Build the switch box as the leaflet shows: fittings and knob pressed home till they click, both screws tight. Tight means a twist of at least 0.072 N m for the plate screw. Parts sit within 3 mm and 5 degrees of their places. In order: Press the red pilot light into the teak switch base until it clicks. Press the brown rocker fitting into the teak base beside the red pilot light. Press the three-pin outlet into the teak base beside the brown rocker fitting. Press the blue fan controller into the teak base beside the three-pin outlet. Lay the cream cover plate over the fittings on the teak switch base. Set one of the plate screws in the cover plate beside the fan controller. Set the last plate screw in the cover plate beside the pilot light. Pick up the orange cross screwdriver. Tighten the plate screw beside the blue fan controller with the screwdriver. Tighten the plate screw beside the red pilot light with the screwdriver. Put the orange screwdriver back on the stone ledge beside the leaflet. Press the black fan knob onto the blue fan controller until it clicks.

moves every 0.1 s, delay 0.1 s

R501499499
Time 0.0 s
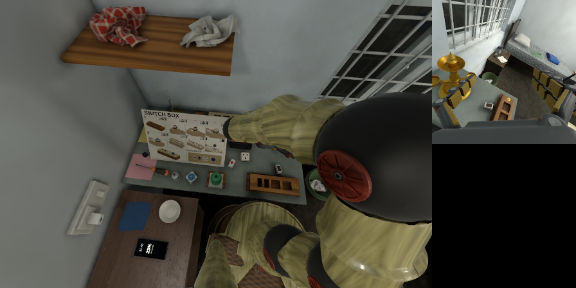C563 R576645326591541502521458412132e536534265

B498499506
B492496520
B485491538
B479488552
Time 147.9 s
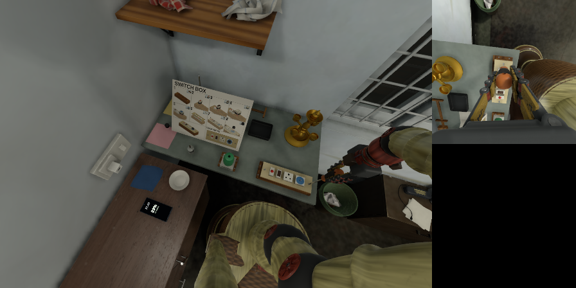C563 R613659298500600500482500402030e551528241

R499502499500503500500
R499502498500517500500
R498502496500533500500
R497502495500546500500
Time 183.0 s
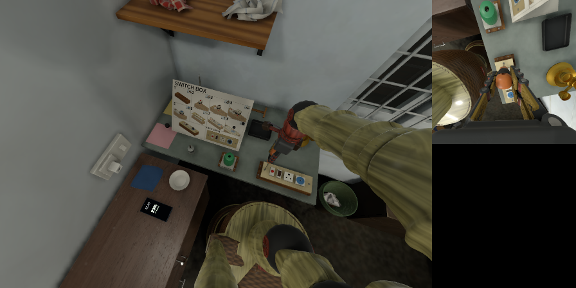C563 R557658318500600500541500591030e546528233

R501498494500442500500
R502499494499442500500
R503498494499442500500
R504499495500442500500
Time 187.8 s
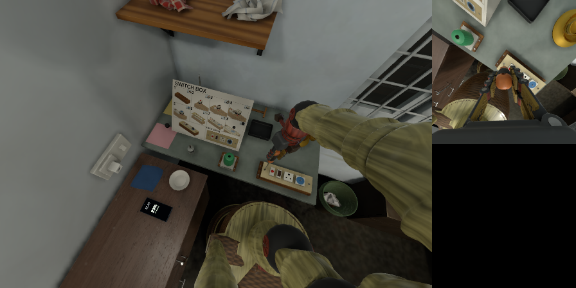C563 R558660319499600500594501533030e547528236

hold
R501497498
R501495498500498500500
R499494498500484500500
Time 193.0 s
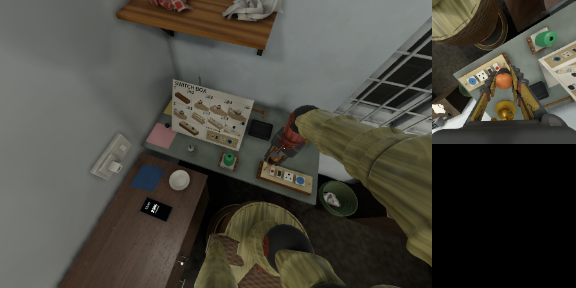C563 R557660315499600500435499576030e546528233

R499501501501532500500
R500501500501521500500
R500501499501509500500
hold
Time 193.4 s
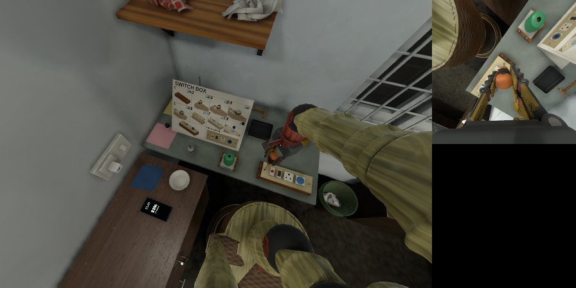C563 R557660316499600500465500594030e546528233

hold
R501501498501498500500
R501499498501495500500
R500495499501495500500
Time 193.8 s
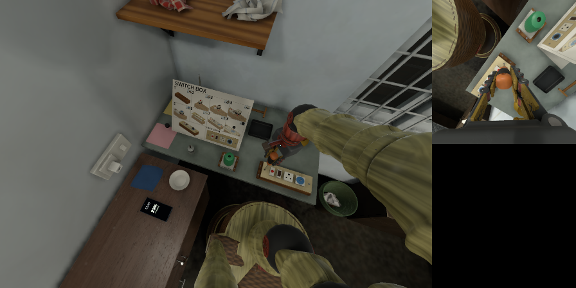C563 R557660316499600500464500593030e546528233

R497491502500496500500
R489488508500493500500
R481489514500489500500
R471492521500484500500
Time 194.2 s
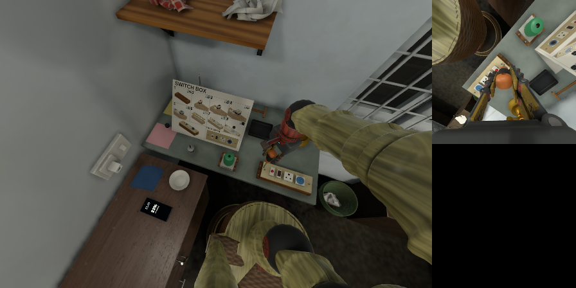C563 R553657318500600500454500589030e546528233

R463496526500480501500
R459498529501478501500
R457499530501477501500
R455500528501476501500
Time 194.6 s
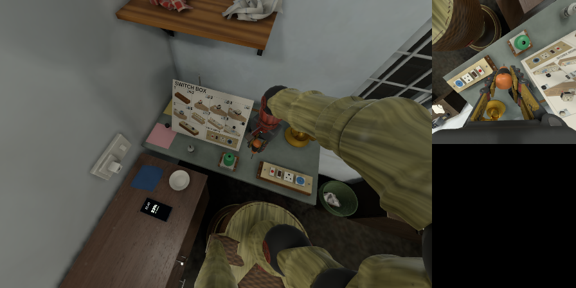C563 R537656330500600500430500572030e546528242

R454500526501476501500
R454501523501477501500
R453502522500477502500
R452503520500477502500
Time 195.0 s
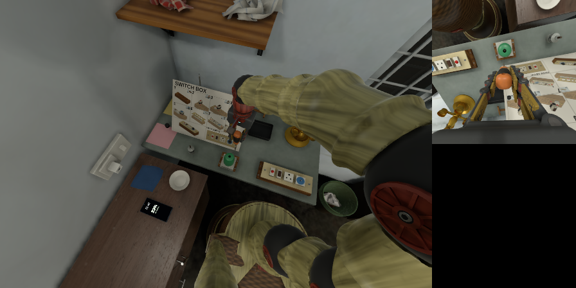C563 R518657341501600500410501544030e542530255

R451504518501477501500
R450505515501477501500
R449505513501477501500
R449506512501478501500
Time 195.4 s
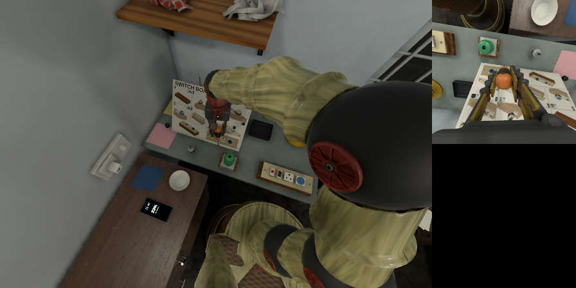C563 R497659348500600500401500511030e534533266

R449507511501478501500
R449508510504478501500
R449509509509478502500
R450509508515479504500
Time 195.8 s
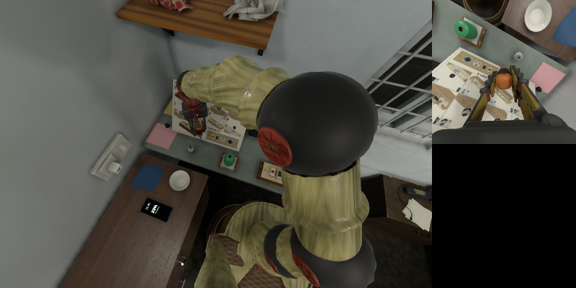C563 R475663353500600504402501479030e524538275

R451508507521480506500
R452508507524480509500
R451509506525479511500
R450510506521479511500
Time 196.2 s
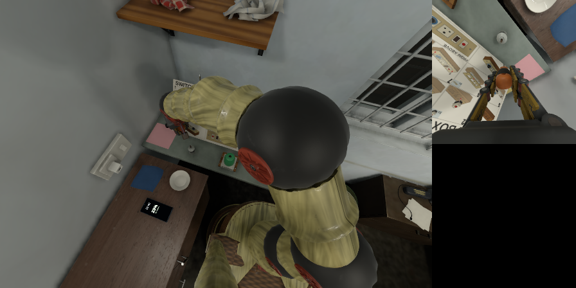C563 R454668358487594532412504452030e518539272

R449511504516479510500
R453512504510480507500
R460513503506483505500
R471511502504488503500
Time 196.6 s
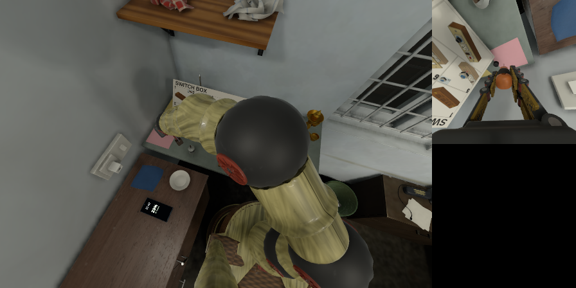C563 R433673361466583543429507430030e512544274

R483510501502492502500
R493506499
R499504499500499501507
hold
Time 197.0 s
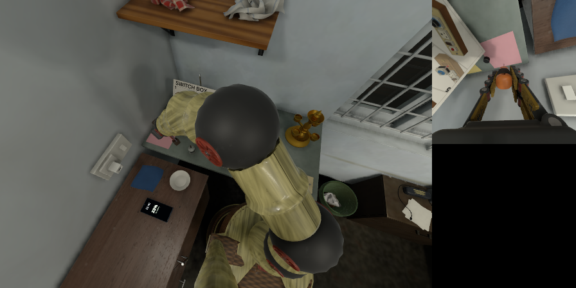C563 R426678361460582541436508423030e506546279

R502499499
R505500498499499498500
R508504496497499496500
R511508495495498494500
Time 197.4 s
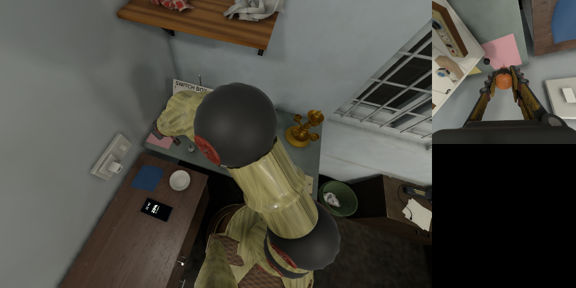C563 R427679361461583540437508423031e505546280

R514512494494498492500
R517517493492498490500
R518520494491497488500
R518522496490497488500
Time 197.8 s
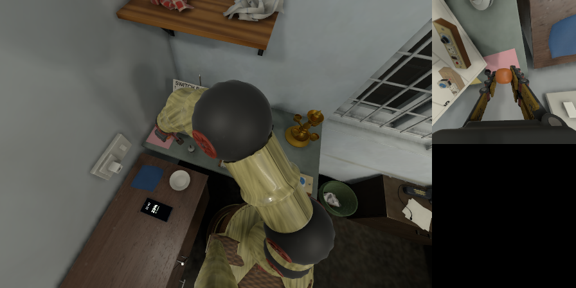C563 R433685358470590530440507420031e504547283

R518522498491497488500
R516523499491497488500
R514522500491496489500
R511522502491496490500
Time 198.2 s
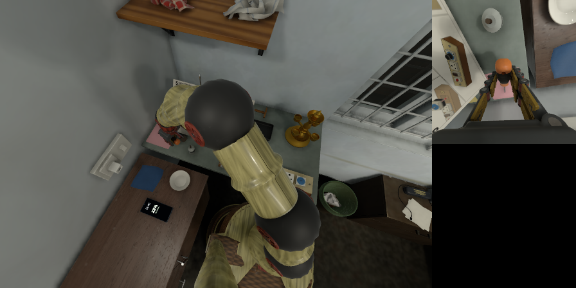C563 R439696358485598516446505416031e500553290

R510521503491496491500
R508517503493497492500
R505513502495497494500
R503507501497498496500
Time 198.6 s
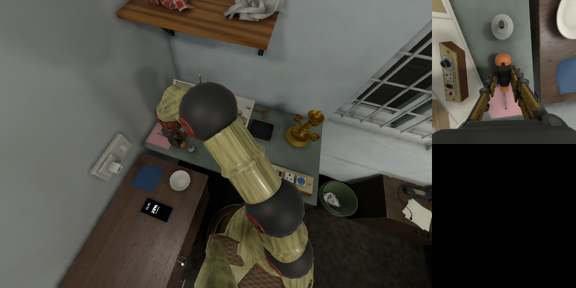C563 R443705359497600503451501413031e496562298

R502504500498499498500
R501501500499499499500
hold
hold
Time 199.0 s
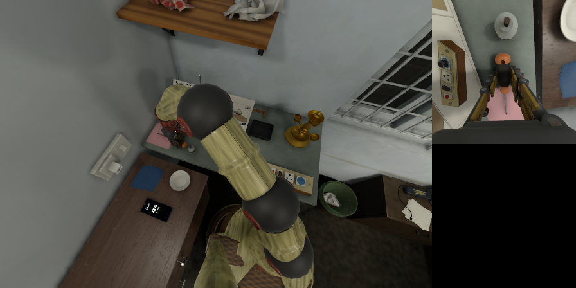C563 R444707360499600501453500412031e494565300

hold
R501498498500500500513
hold
R501498499
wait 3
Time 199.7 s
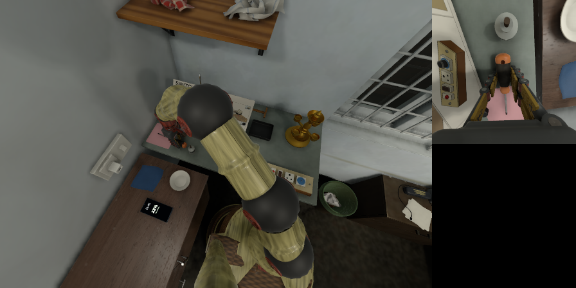C563 R444707359499600501453500412032e494565301

hold
hold
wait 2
R499491500
R496483501500499500503
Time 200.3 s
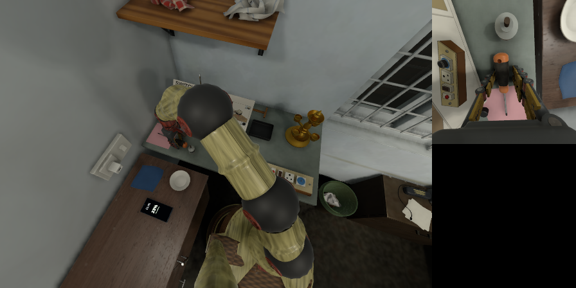C563 R444707359499600500453500412044e494565301

R487476505500498500500
R479475510500496500500
R470478519500494500500
R466484527500493500500
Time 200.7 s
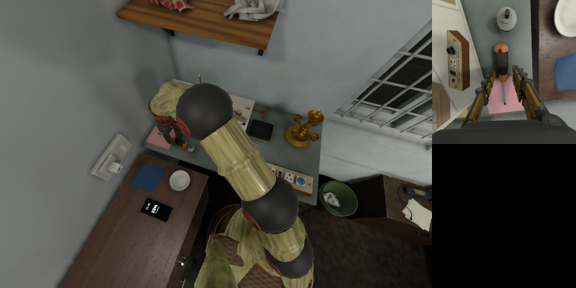C563 R438699362499600500456500410044e493564300

R468489536
R475494540500501500500
R485497540501508500500
R493499537501513501500
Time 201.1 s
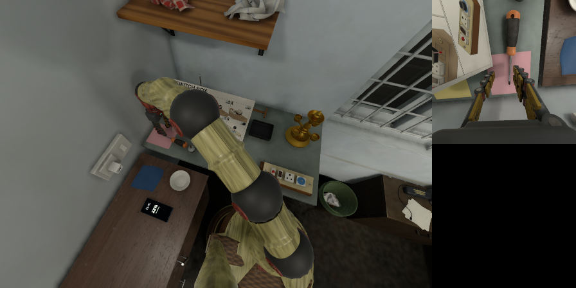C563 R425694376500600499461499408047e487575307

R499500527501514501500
R502500516501511501500
R502499506501506500500
R501498500501502500500
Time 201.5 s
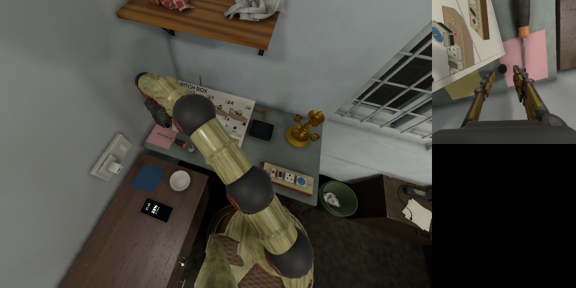C563 R424695388500600499445499417047e486585313

hold
hold
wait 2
R502497499
hold
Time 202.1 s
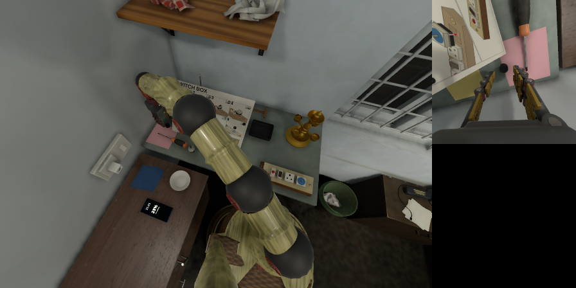C563 R423695389500600500443500418047e486585313

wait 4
R501498498
hold
hold
hold
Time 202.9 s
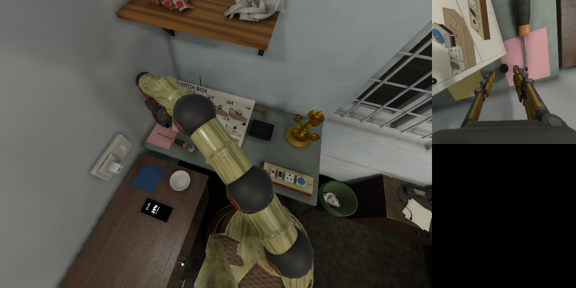C563 R424695389500600500443500418047e486585313

R501504498
R501510498
R502515498
R501516499
R502516498
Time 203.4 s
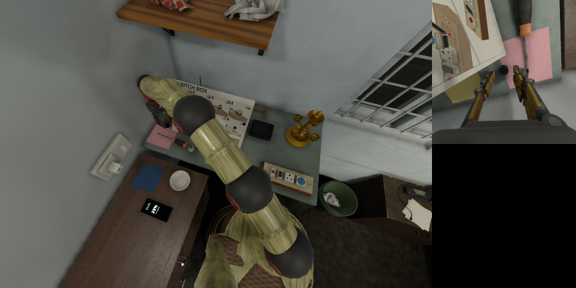C563 R424699389500600500443500418047e485587314

R502514498
R501509498
R500504498
hold
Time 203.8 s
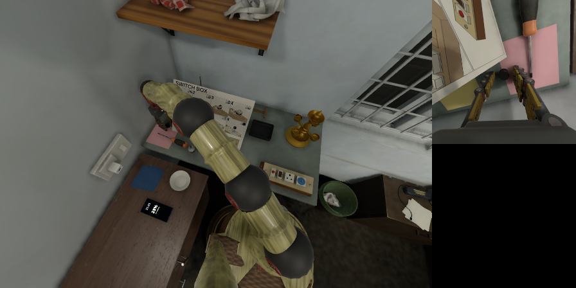C563 R424706389500600500443500418047e484590315

R501498499
R501497499500500500460
R501498499500500500460
R501498499500500500460
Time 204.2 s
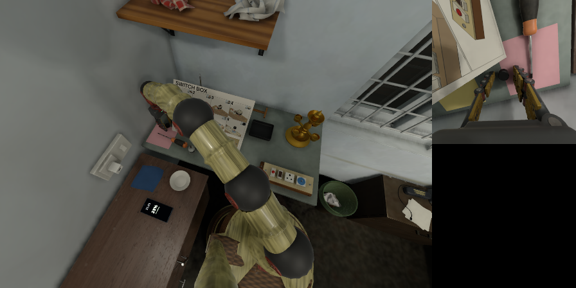C563 R424706389500600500443500418047e484590315

hold
R501497499500500501460
R501497498500500501465
hold
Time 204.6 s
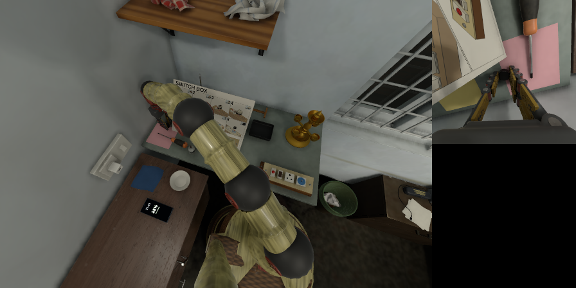C563 R424707389499600500443500418026e484590315

hold
hold
hold
R501498499
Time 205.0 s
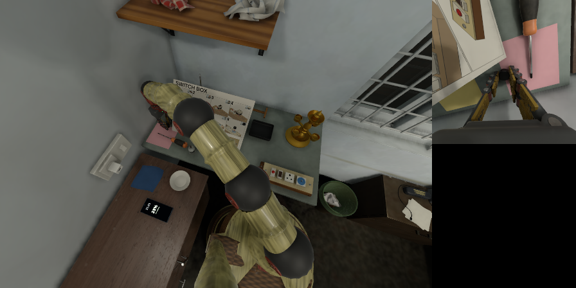C563 R424706389499600500443499418025e485590315

hold
hold
hold
R501491494501496500500
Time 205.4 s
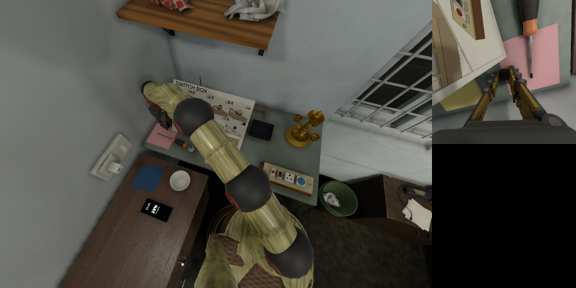C563 R424707389499600500443499418024e485590315

R501484489501490500500
R503475481500483500500
R508472474500478499500
R515470469500477499500
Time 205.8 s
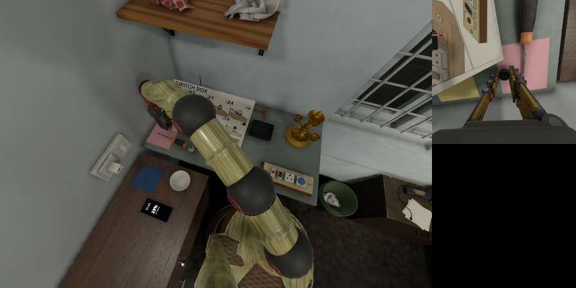C563 R425700383499600501459500409024e486583311

R522471466499479499500
R531474467499486500500
R538477470499492500500
R544481473499498499500
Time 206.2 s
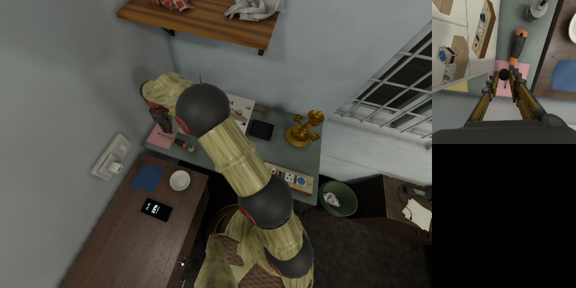C563 R435689370499600501484501401024e493566302

R547483475499503499500
R548486477499507499500
R549487477499508499500
R550489478499510499500
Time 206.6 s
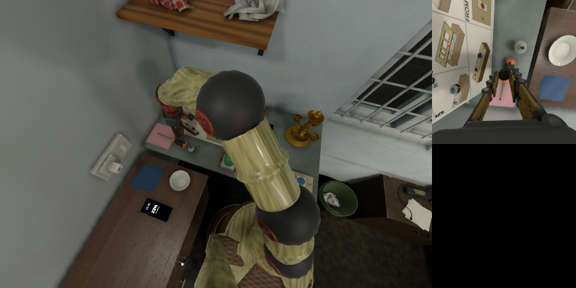C563 R454683360499600501479501402024e504552293

R550490479499511499500
R550491480499513499500
R550491480500513500500
R551493479500514500500
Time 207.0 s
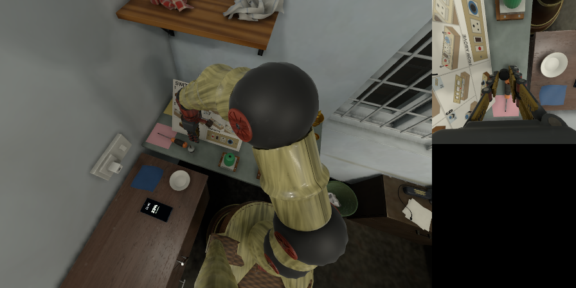C563 R475679352499600500464500407024e516542285

R551493480500515499500
R551494480499515499500
R550495480499515499500
R551496480499516499500
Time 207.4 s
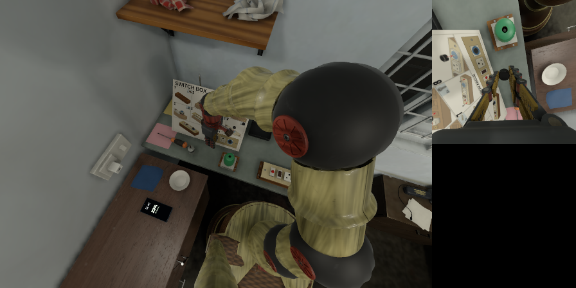C563 R496677344498600501445500417024e528536276

R551497480500516499500
R551498480500517499500
R551499480500517499500e517493486
R551499481500517499500e516494488
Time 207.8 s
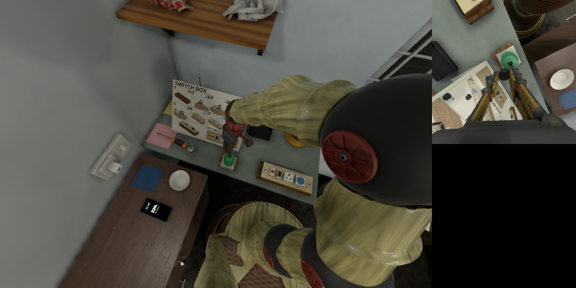C563 R517677336498600501427499432024e537532267

R551500480499518499500e515495487
R551501480499518499500e514497487
R551502480500518499500e513498488
R551502479500519498500e512498490
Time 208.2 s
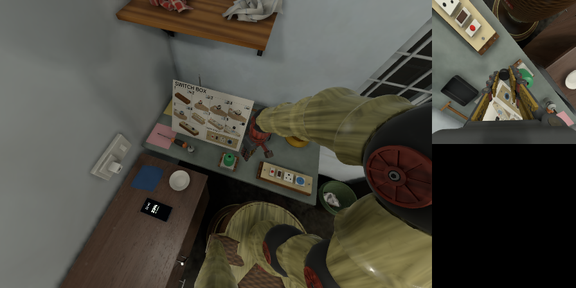C563 R538678327498600501412498453024e544530260

R551502479499519498500e511499492
R551503479499519499500e511500494
R551504480500519499500e511500495
R551504479500519498500e511500498
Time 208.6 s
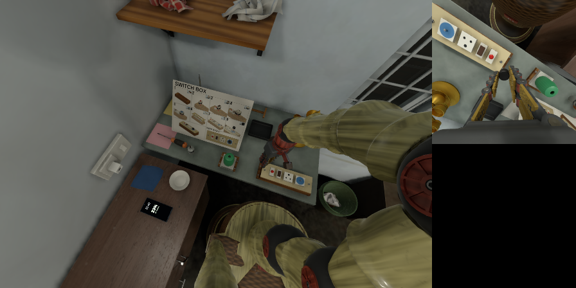C563 R559680319498600501402498479024e549529255

R550504479499519498500
R550504479499520499500
R551505479499520499500
R549506479499519498500
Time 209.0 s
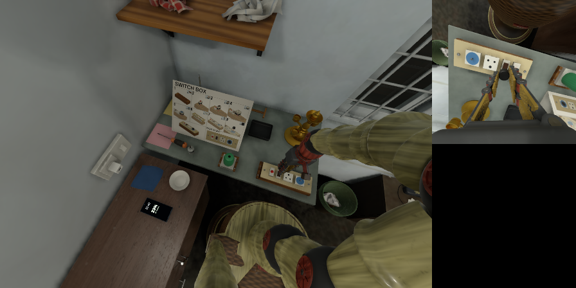C563 R580683310498600501400498507024e554529254

R546507480499518498500
R537507485499514499500
R528508489500510499500
R516508494500506499500
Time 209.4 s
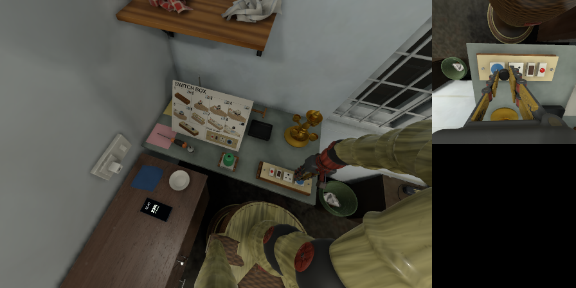C563 R597686303498600501404498529024e561531256

R506506497500503499500
R502502499
hold
hold
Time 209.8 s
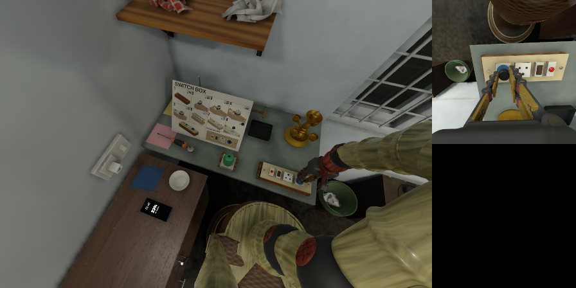C563 R600689302499600501406499533024e564532258

hold
hold
R499499500
R499500500
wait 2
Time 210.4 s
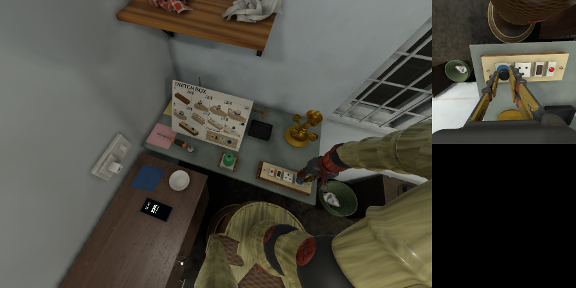C563 R600689302499600501406499533024e564532258

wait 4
R501500499500500499500
R502502499501500498500
R501504500
R500504499
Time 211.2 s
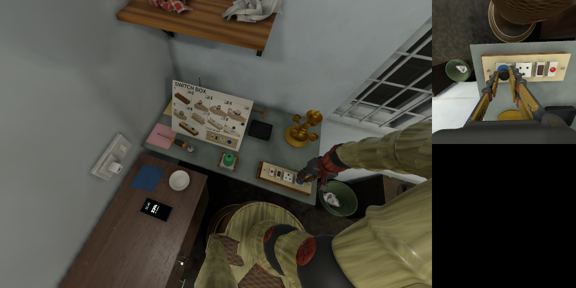C563 R600690302500600501406500533024e564532258

R500503499
R500503499
R500502499
R500501499
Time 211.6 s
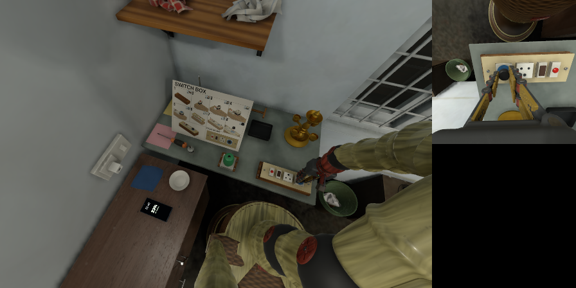C563 R600692302501600501406500533024e566533260

R500500499
hold
hold
hold
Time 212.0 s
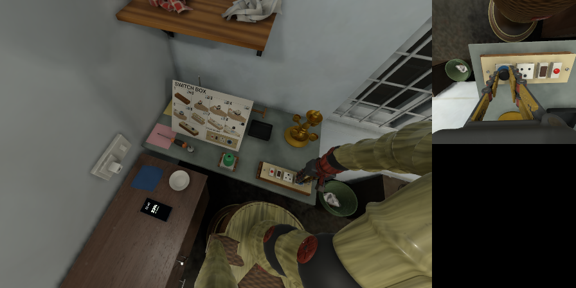C563 R600693302501600501406500533024e566534260

R499500499
R499503499
R500505499
R500506499
R500509499
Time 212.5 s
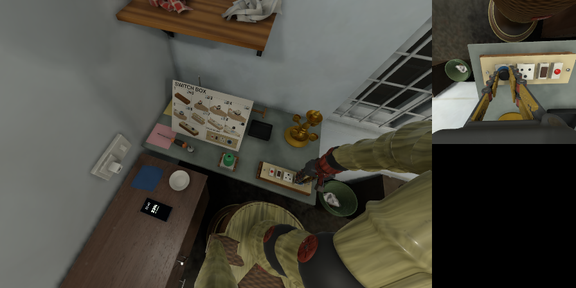C563 R600694302501600501406500533024e567534261

R499512499
R499514499
R499515499
hold
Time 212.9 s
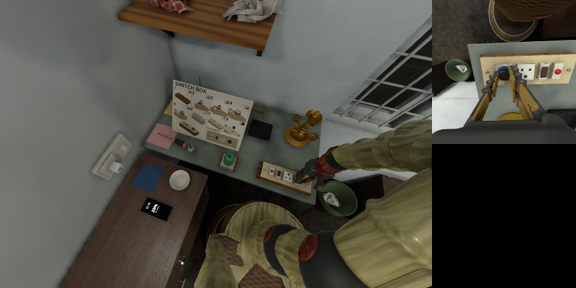C563 R601694303501600502406501533025e568535263

hold
hold
R499509499
R499505499
R499501499
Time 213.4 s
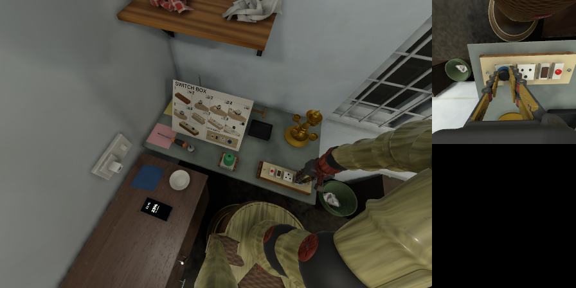C563 R601694303501600502406501533024e568534263

R499498499
R500496499
R500495499
hold
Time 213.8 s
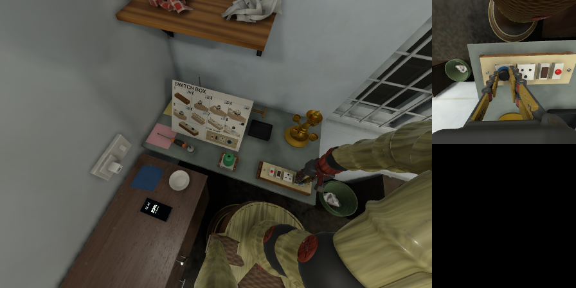C563 R600694302501600501406500533024e567534261

R499495499
hold
hold
hold
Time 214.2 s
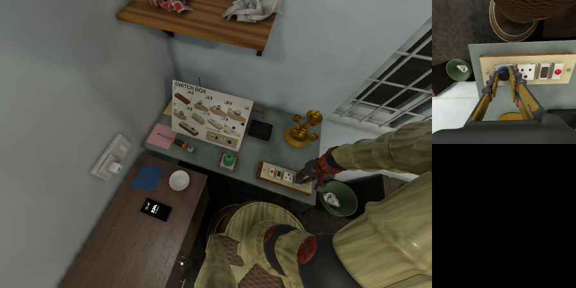C563 R600693302502600501406501533024e566534261

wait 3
R500499499
R500501499501500501517
hold
R499499499
